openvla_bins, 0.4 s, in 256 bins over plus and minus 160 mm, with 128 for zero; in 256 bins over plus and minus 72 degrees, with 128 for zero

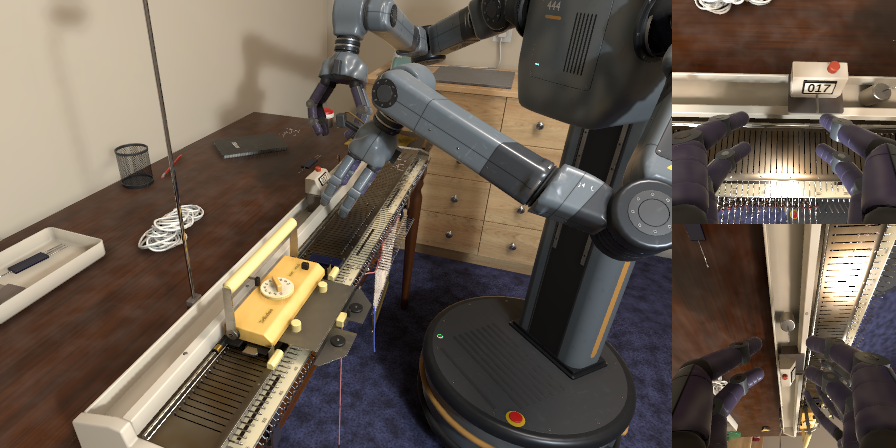R 2 -225 1141, -13 97 19, 93 18 -31, 55, tips 22 -37 176, 22 37 176, -22 37 176, -22 -37 176. L 18 -63 1011, -43 70 57, 36 -45 82, 89, tips 22 54 176, 22 -54 175, -22 -54 175, -22 54 175. Camera 1278, 1 -88 -48

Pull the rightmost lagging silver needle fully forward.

128 128 128 128 128 128 42 128 138 126 128 116 126 128 116 126 128 140 126 136 140 131 128 129 128 150 128 128 128 128 128 128 128 128 128 128 128 128
